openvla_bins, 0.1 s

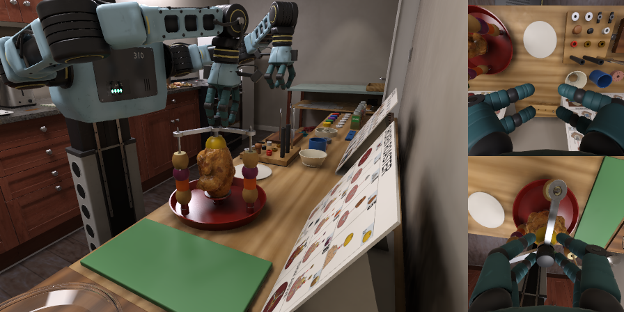R -30 -94 686, -8 92 37, -33 33 -89, 29, tips 18 -22 131, 19 23 131, -19 20 133, -19 -22 133. L 148 -208 878, 1 94 34, 49 -30 82, 28, tips 19 22 109, 19 -22 109, -19 -22 109, -19 22 109. Base. Camera 1197, -2 -94 -34

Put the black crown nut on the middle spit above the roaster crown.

127 129 127 129 146 135 67 128 128 128 128 128 128 128 128 128 128 128 128 128 128 128 128 128 128 65 128 128 128 128 128 128 128 128 128 128 128 128 128 128 128
